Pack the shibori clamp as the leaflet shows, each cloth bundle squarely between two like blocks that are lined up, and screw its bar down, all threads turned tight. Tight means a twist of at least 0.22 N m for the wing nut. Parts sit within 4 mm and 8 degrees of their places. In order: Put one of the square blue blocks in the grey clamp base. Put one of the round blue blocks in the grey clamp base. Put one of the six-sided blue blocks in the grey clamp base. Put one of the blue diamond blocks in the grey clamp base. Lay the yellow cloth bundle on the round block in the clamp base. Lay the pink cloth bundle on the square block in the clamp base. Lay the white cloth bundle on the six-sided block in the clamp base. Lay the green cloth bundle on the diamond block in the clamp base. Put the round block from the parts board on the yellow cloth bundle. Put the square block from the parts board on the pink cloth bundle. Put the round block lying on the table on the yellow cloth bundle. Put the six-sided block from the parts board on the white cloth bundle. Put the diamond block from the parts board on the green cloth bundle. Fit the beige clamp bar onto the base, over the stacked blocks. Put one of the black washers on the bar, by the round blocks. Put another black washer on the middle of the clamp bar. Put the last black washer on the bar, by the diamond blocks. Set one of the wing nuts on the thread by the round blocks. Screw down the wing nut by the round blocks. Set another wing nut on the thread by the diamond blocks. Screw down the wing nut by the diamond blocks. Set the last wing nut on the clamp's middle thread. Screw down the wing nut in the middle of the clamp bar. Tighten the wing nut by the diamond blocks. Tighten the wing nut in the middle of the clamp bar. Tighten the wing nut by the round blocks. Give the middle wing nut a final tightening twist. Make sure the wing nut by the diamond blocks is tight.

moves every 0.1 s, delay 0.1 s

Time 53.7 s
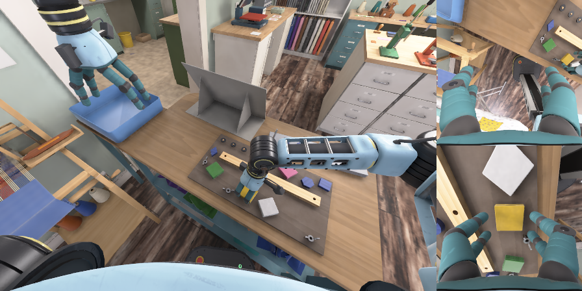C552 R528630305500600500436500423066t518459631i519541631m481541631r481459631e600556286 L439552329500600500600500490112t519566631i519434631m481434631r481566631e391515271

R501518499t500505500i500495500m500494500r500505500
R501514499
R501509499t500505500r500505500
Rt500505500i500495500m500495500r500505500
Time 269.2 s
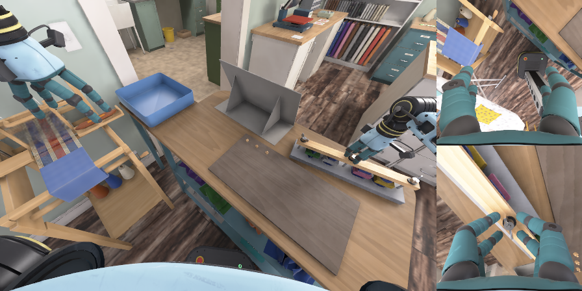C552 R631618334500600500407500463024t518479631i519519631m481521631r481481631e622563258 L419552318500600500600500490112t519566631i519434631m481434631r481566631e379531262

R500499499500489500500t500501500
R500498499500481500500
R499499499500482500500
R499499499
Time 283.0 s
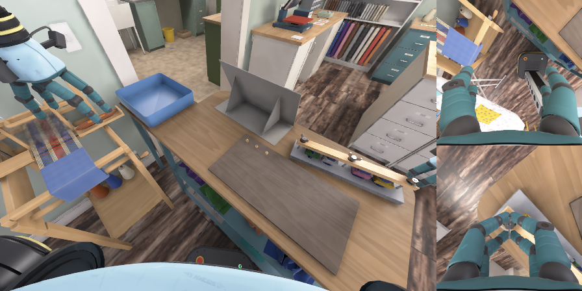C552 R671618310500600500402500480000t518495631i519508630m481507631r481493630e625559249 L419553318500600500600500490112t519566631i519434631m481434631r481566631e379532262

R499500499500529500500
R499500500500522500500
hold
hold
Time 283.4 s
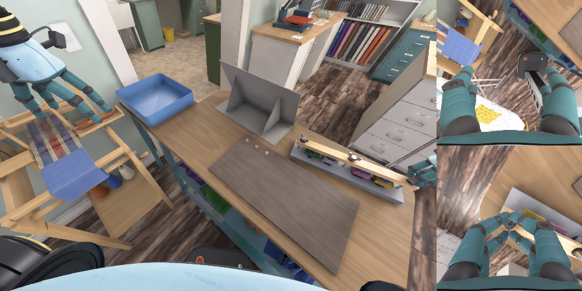C552 R671618310500600500400500507000t518494631i519508630m481507631r481493630e625559249 L419553318500600500600500490112t519566631i519434631m481434631r481566631e379532262

hold
hold
hold
hold
hold
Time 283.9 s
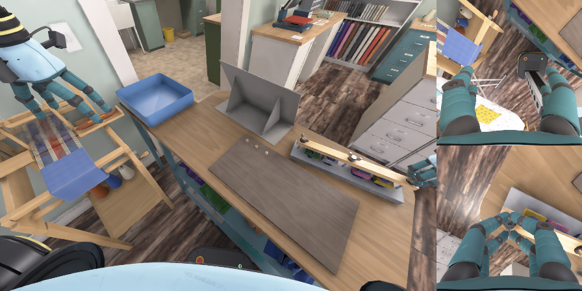C551 R671618311500600500400500510000t518494631i519508630m481507631r481493630e625559249 L419553318500600500600500490112t519566631i519434631m481434631r481566631e379532262

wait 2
Rt500522487i500466474m500466477
hold
R499500499500504500500
R499500499501514499500
R499500500501523499500
R499500500500528500500
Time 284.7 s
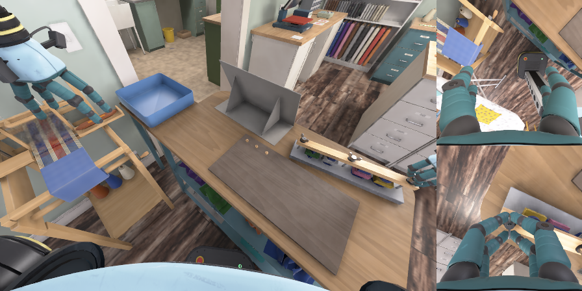C552 R671618310500600500401500514000t518494631i519508630m481507631r481493630e625559249 L419553318500600500600500490112t519566631i519434631m481434631r481566631e379532262

R499500500500526500500
R499500500500518500500
hold
hold
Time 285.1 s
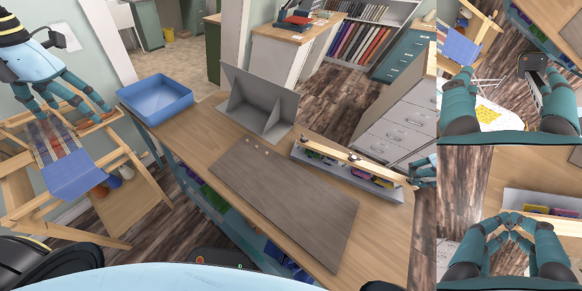C551 R671618311500600500408500540000t518494631i519507630m481507631r481494630e625559249 L419553318500600500600500490112t519566631i519434631m481434631r481566631e379532262

hold
hold
hold
R499500500500510500500
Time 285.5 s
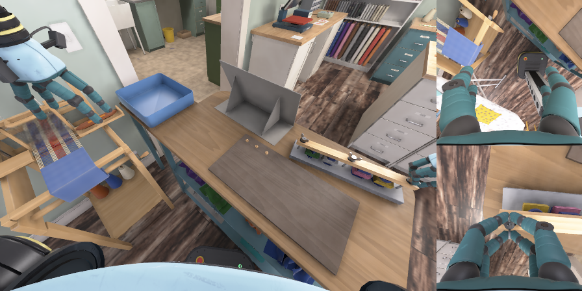C551 R671618311500600500410500543000t518494631i519507630m481507631r481494630e625559249 L419553318500600500600500490112t519566631i519434631m481434631r481566631e379532262

R499500500500520500500
R499500500500528500500
R500500500501529500500i500468475
R500500500501522500500
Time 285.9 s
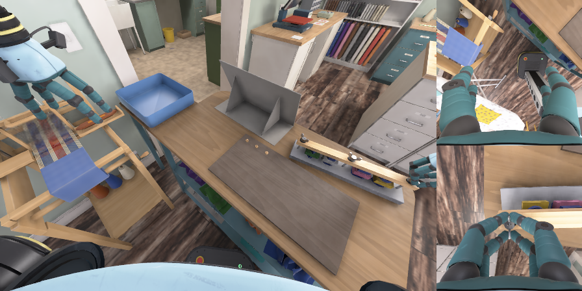C551 R671618311500600500417500557000t518493631i519507630m481507631r481494630e625559249 L419553318500600500600500490112t519566631i519434631m481434631r481566631e379532262

hold
R500500500500506500500
R500500500500503500500
hold
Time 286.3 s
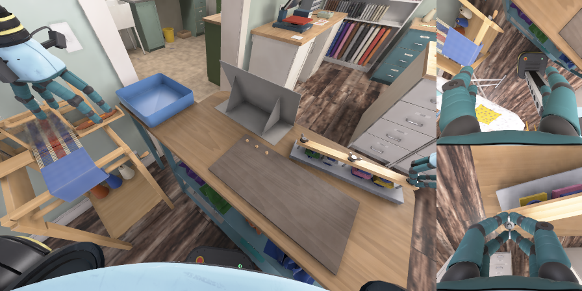C551 R671618311500600500429500570000t518493631i519507630m481507632r481494630e626559249 L419553318500600500600500490112t519566631i519434631m481434631r481566631e379532262

hold
hold
hold
hold
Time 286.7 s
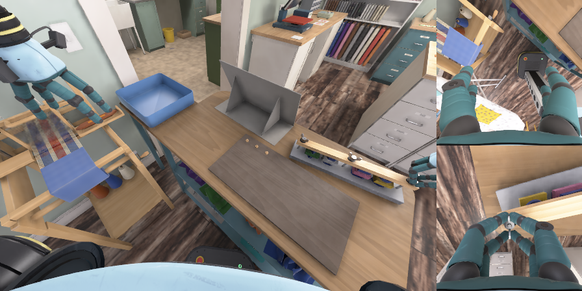C551 R671618311500600500430500571000t518493631i519507630m481507631r481494630e625559249 L419553318500600500600500490112t519566631i519434631m481434631r481566631e379532262

R500500500500502500500
R500500500500510500500
R500500500500519500500
R500500500500526500500t500524486i500469476m500465475r500533475
R500500500501528500500
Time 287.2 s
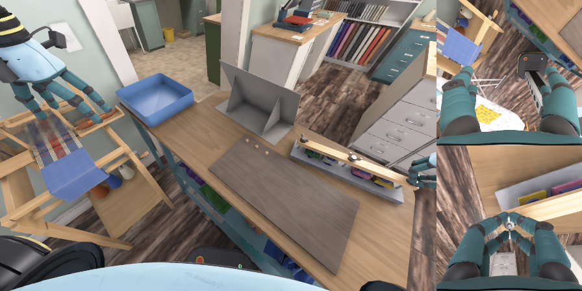C551 R671618311500600500435500576000t518493631i519506630m481508632r481494630e625559249 L419553318500600500600500490112t519566631i519434631m481434631r481566631e379532262

R500500500501521500500
hold
R500500500500506500500
Ri500469477r500531476
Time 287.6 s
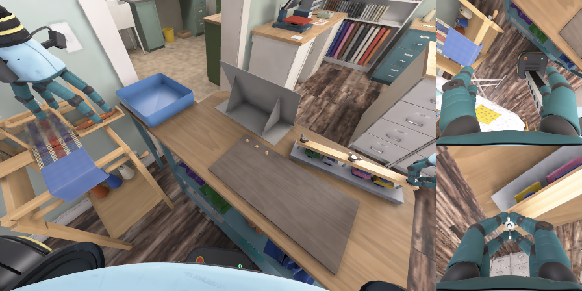C551 R671618311500600500455500589000t518493631i519506629m481508632r481495630e626559249 L419553318500600500600500490112t519566631i519434631m481434631r481566631e379532262

hold
hold
hold
hold
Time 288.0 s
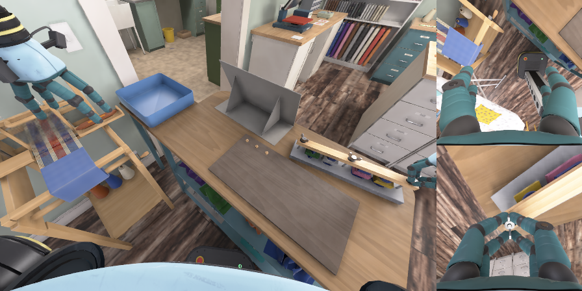C551 R671618310500600500456500590000t518493631i519506629m481508632r481495630e625559249 L419553318500600500600500490112t519566631i519434631m481434631r481566631e379532262

hold
R500500500500502500500
R500500500500509500500
R500500500501517500500
R500500500501523500500
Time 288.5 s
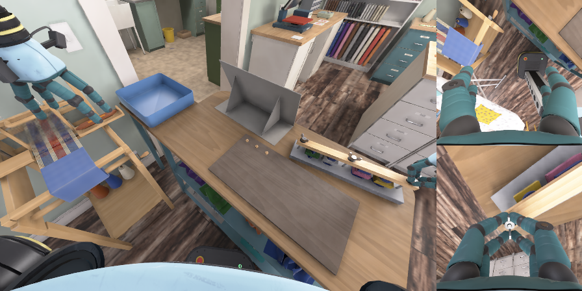C551 R671618310500600500457501590000t518493631i519506629m481508632r481495630e625559249 L419553318500600500600500490112t519566631i519434631m481434631r481566631e379532262

R500500500501524500500i500470478m500464474r500531477
R500500500500519500500
hold
hold
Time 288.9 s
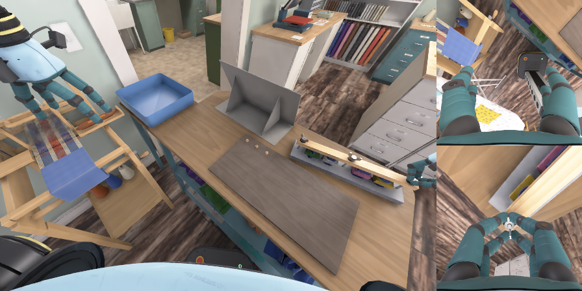C551 R671618311500600500479500598000t518492631i519506629m481509632r481495630e625559249 L419553318500600500600500490112t519566631i519434631m481434631r481566631e379532262

hold
hold
hold
hold
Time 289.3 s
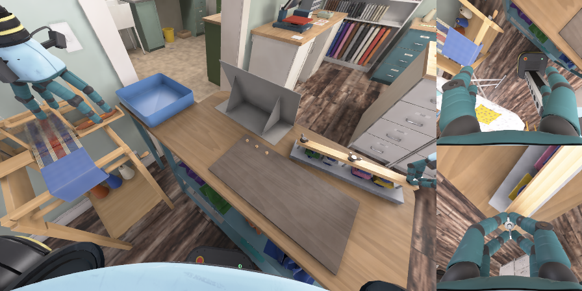C551 R671618311500600500483501599000t518492631i519506629m481509632r481495630e625559249 L419553318500600500600500490112t519566631i519434631m481434631r481566631e379532262

R500500500501514500500t501525485i500471479
R500500500501525500500
R500500500501525500500
hold
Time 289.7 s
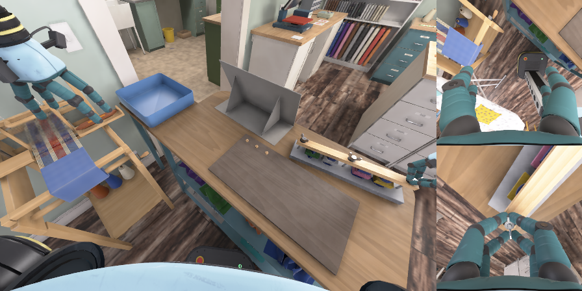C551 R671618311500600500493500600000t518492631i519505629m481509632r481495630e625559249 L419553318500600500600500490112t519566631i519434631m481434631r481566631e379532262

hold
Ri500472480m500462473r500529478
R500500500500503500500
hold
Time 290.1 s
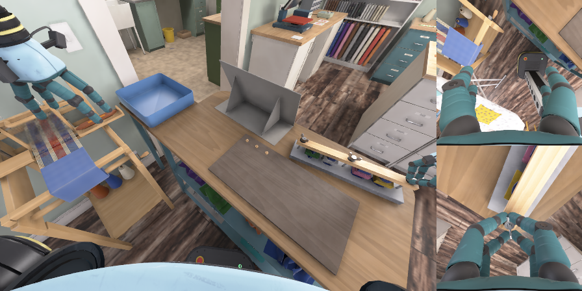C551 R671618311500600500505500600000t518492631i519505629m481509632r481496630e625559249 L419553318500600500600500490112t519566631i519434631m481434631r481566631e379532262

hold
hold
Rt500514494i500485492m500479489r500516491
R500499500t500499500i500499500m500501500r500501500
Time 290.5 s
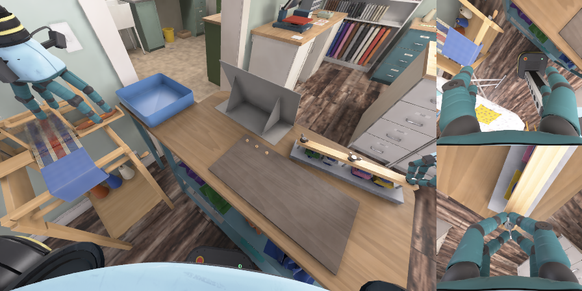C551 R671618311500600500506500600000t518492631i519505629m481509632r481495630e625559249 L419553318500600500600500490112t519566631i519434631m481434631r481566631e379532262

Rt500498500i500502500m500502500r500498500
Rt500496500i500504500m500504500r500496500
Rt500491499i500511500m500509499r500489499
Rt501489499i500513501m500511499r500485500
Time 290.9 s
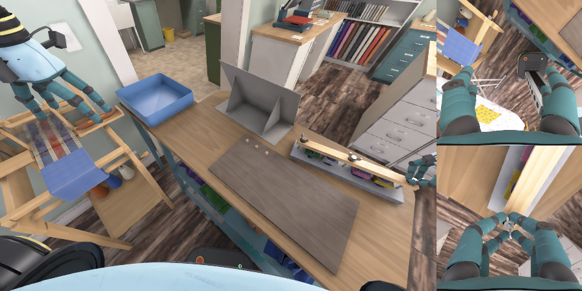C552 R671618311500600500507500600003t518488632i519507630m481512632r481493631e625559249 L419553318500600500600500490112t519566631i519434631m481434631r481566631e379532262

Rt501492499i500510501m500507499r500489500
Rt500497500r500495501
Rt500501500
hold
R499499499500497500500m500499500
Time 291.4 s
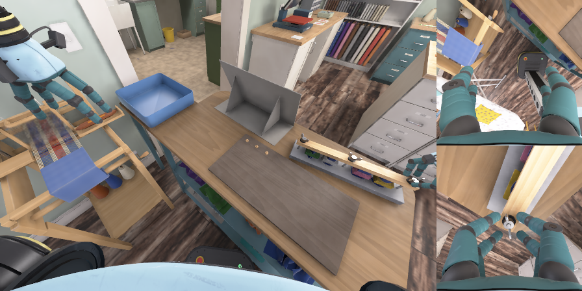C552 R671618311500600500508500600024t518479631i519519631m481521631r481480631e625559249 L419553318500600500600500490112t519566631i519434631m481434631r481566631e379532262

R499498499500493500500
R499498499500491500500
R499498498500493500500
R499495498500494500500
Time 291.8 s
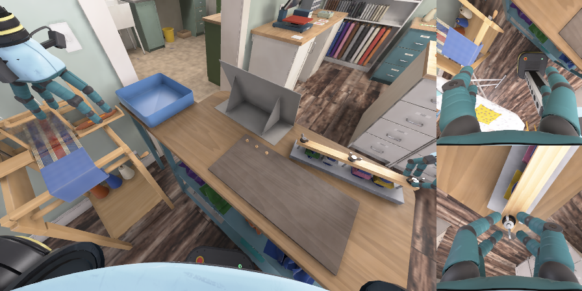C552 R671618311500600500502500600023t519480631i519520631m481520631r481480631e625559249 L419553318500600500600500490112t519566631i519434631m481434631r481566631e379532262

R499490499500494500500
R500486499500494500500
R500484499
R499486499500486500500t500502499i500496499m500496499r500505498
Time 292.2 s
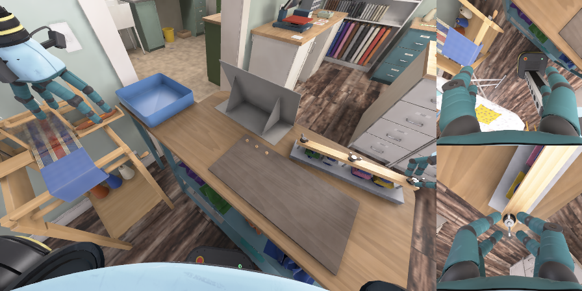C552 R671616310500600500495500600023t519480631i519520631m481520631r481480631e625559249 L419553318500600500600500490112t519566631i519434631m481434631r481566631e379532262

R499491499500466500500t500510497i500485495m500484495r500517494
R499495499500447500500t500504499i500494498m500494498r500507498
R499498499500435500500t500511496i500483493m500483493r500517493
R499499499500431500500t500497502i500506503m500507503r500492503
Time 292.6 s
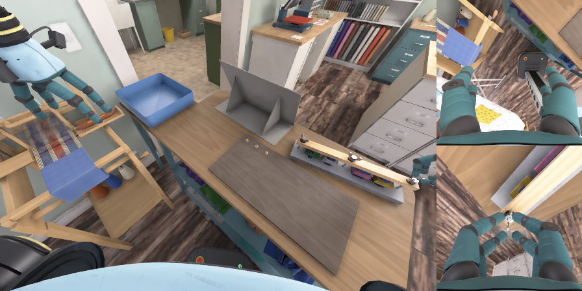C552 R671613310500600500467500594008t519486629i519511628m481511628r481491628e626558248 L419553318500600500600500490112t519566631i519434631m481434631r481566631e379532262

R499499499500429500500
R499499499500429500500
R499499499500429500500r500495502
R499499499499429500500
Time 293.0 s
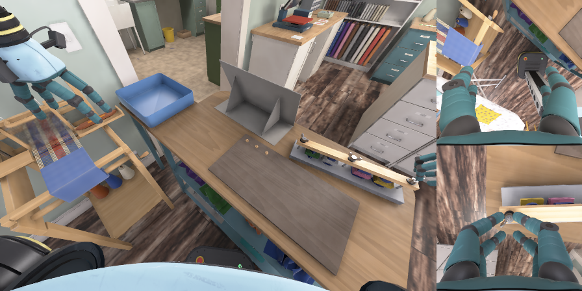C552 R671612310500600500411500545014t519484631i519515631m481515631r481485630e626558248 L419553318500600500600500490112t519566631i519434631m481434631r481566631e379532262

R499500499499429499500
R499500499500429499500
R499499499500429500500
R499499499500429500500
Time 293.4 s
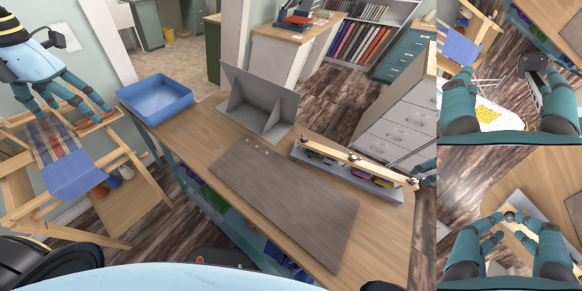C552 R671613310500600500402500478017t519483631i519516631m481517631r481483631e626558248 L419553318500600500600500490112t519566631i519434631m481434631r481566631e379532262

R500499499500428500500
R500499499500428500500
R499499499500429500500
R499499499500441500500
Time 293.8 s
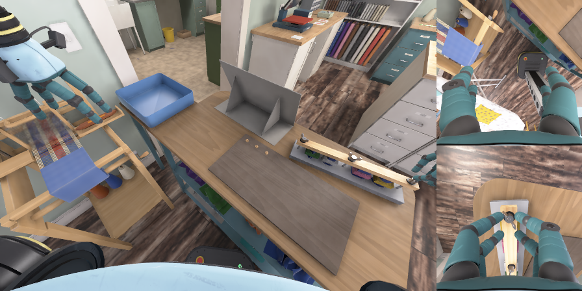C552 R671613310500600500446500416017t519483631i519517631m481517631r481483631e626557248 L419553318500600500600500490112t519566631i519434631m481434631r481566631e379532262

R499499499500461500500
hold
hold
hold
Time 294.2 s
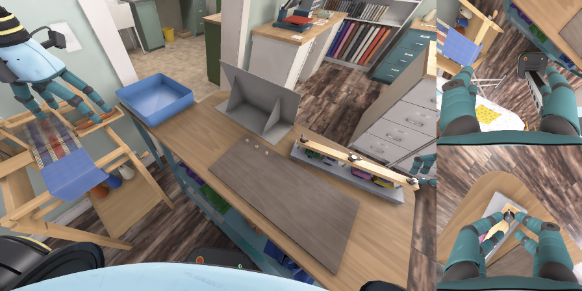C552 R671612310500600500504500400017t519483631i519517631m481517631r481483631e626557248 L419553318500600500600500490112t519566631i519434631m481434631r481566631e379532262

hold
R499506499
R499512499500501500500
R499515499
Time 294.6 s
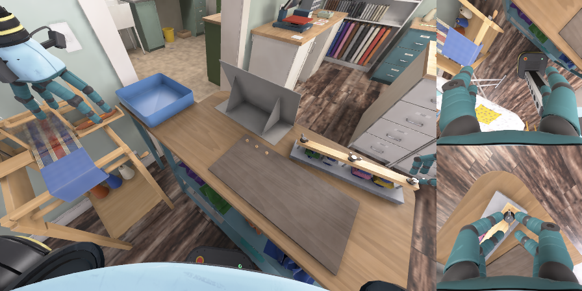C552 R671613310500600500507500400017t519483631i519516631m481517631r481483631e626558248 L419553318500600500600500490112t519566631i519434631m481434631r481566631e379532262

R499513499t500505500i500495500m500495500r500505500
R499509499
Rt500505500i500495500m500494500r500506500
R500502499t500505500i500495500m500494500r500506500
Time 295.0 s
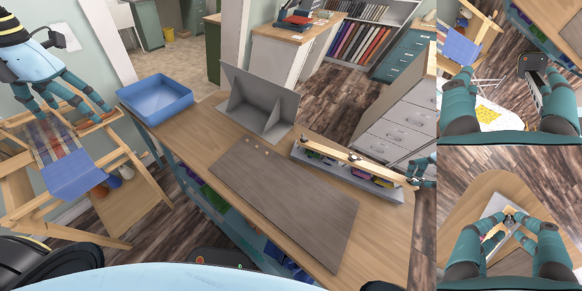C552 R671617310500600500507500400011t519487631i519514631m481514631r481486631e625559249 L419553318500600500600500490112t519566631i519434631m481434631r481566631e379532262

Rt500505500i500495500m500494500r500505500
Rt500505500i500495500m500494500r500506500
R499499499t500501500i500495500m500494500r500505500
Rt500508496i500487493m500486493r500514493
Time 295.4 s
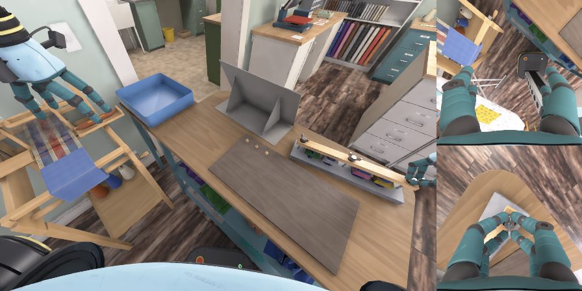C552 R671618310500600500506500400001t519492632i519509632m481509632r481492632e625559249 L419553318500600500600500490112t519566631i519434631m481434631r481566631e379532262

Rt500517490i500474483m500474483r500526483
R499500499t500524485i500466474m500465473r500535473
Ri500467476m500466475r500534475
R499499499m500467475
R499499499500502500500
R499499499500509499500t500521486
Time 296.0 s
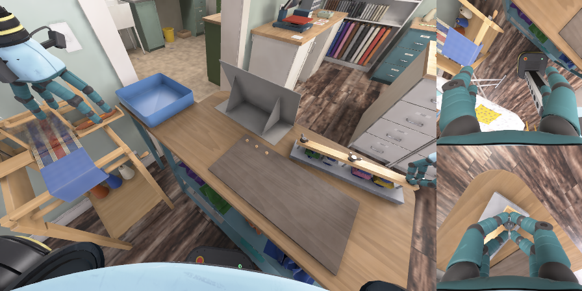C552 R671618310500600500506500400000t519494630i519507630m481507631r481493631e625559249 L419553318500600500600500490112t519566631i519434631m481434631r481566631e379532262

R499499499500518499500
R499500499500525500500
R499500499501528500500t500522487i500469478r500531477
R499500499501522500500i500471479m500464474r500529478
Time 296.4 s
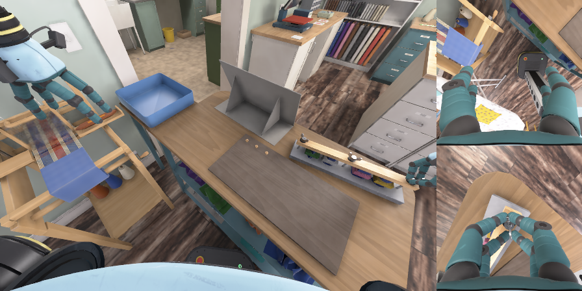C552 R671618310500600500488500401000t518491630i519504630m481510631r481496630e625559249 L419553318500600500600500490112t519566631i519434631m481434631r481566631e379532262

Ri500473481r500527480
hold
hold
hold
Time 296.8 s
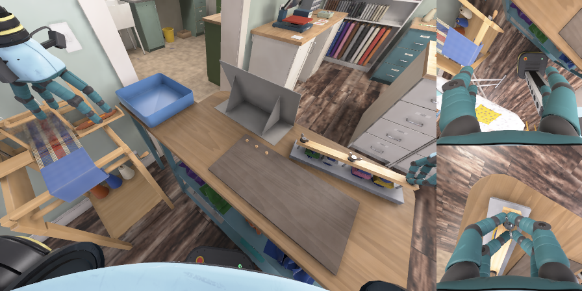C552 R671618310500600500475500403000t518490630i519504629m481510632r481497630e625559249 L419553318500600500600500490112t519566631i519434631m481434631r481566631e379532262

hold
hold
hold
R499500499500510500500
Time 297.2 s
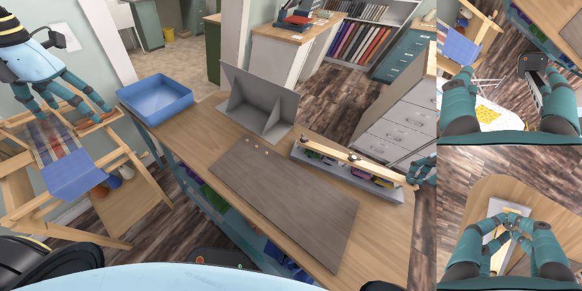C552 R671618310500600500475500403000t518490630i519504630m481510631r481497630e625559249 L419553318500600500600500490112t519566631i519434631m481434631r481566631e379532262

R499500499500517500500
R499500499500517500500
hold
Rt501526486i500475482m500462473r500526481
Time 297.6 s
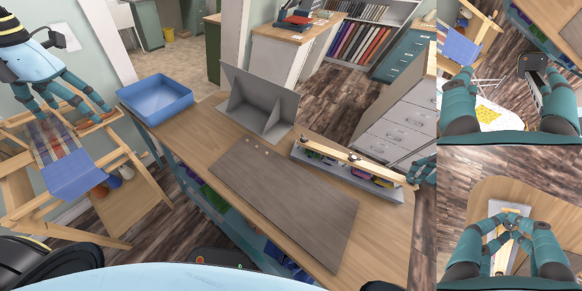C552 R671618310500600500463500407000t517490630i519503629m481510632r481497630e625559249 L419553318500600500600500490112t519566631i519434631m481434631r481566631e379532262

hold
hold
hold
hold
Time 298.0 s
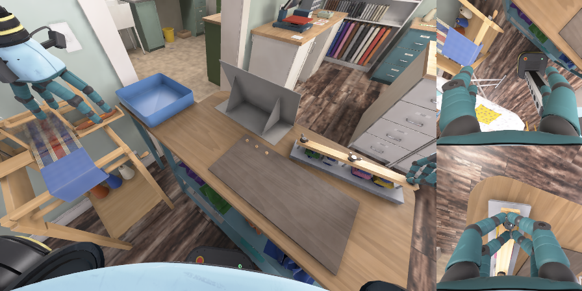C552 R671618310500600500461500408000t518490631i519503629m481510631r481497630e625559249 L419553318500600500600500490112t519566631i519434631m481434631r481566631e379532262

hold
Rt502526486m499462472
R499500499500504500500
R499500499500510500500
R499499499500516500500
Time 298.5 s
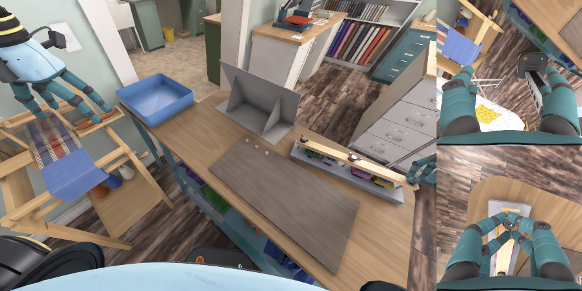C552 R671618310500600500461500408000t518490631i519503629m481510631r481496630e625559249 L419553318500600500600500490112t519566631i519434631m481434631r481566631e379532262

R499500499500515500500
hold
Rt501526485i499475483m499462471r499526482
hold
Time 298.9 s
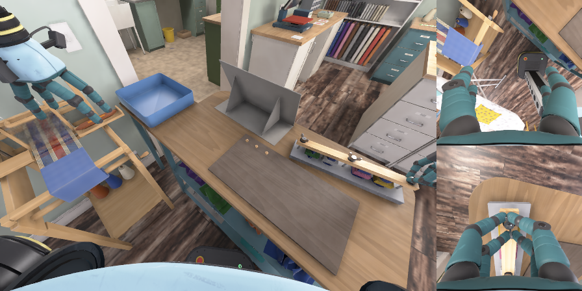C552 R671618310500600500450500413000t518490631i519503629m481510631r481497630e625559249 L419553318500600500600500490112t519566631i519434631m481434631r481566631e379532262

hold
hold
R499499499500510500500
R499499499500515500500
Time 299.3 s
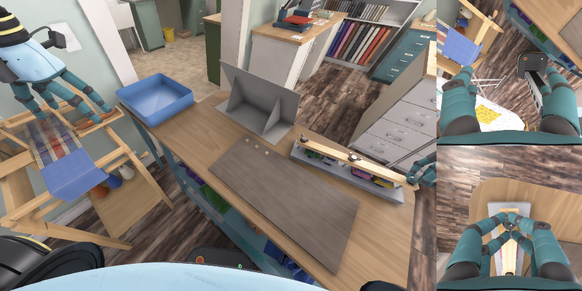C552 R671618310500600500450500414000t518490630i519503630m481510631r481497630e625559249 L419553318500600500600500490112t519566631i519434631m481434631r481566631e379532262

R499499499500515500500
Ri499476483m499461471r499525482
hold
hold
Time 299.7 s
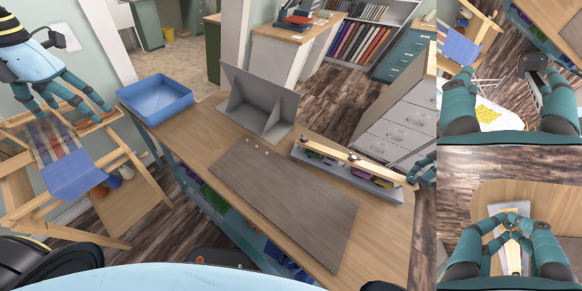C552 R671618310500600500440500420000t518490631i519503630m481511631r481497630e625559249 L419553318500600500600500490112t519566631i519434631m481434631r481566631e379532262

hold
R499499499501509500500i499476484m499461471r499525483
R499499499501513500500
R499499499500513500500
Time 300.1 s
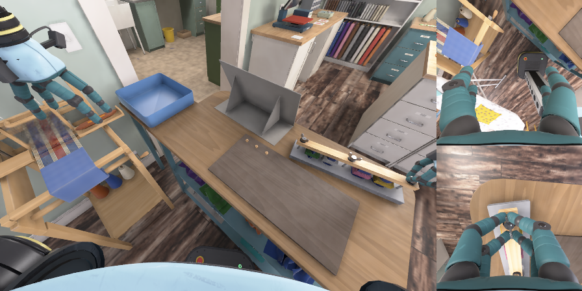C552 R671618310500600500439500420000t518490631i519503630m481511631r481497630e625559249 L419553318500600500600500490112t519566631i519434631m481434631r481566631e379532262

hold
R499500499500506500500
Ri499476484m499461470r499524483
hold
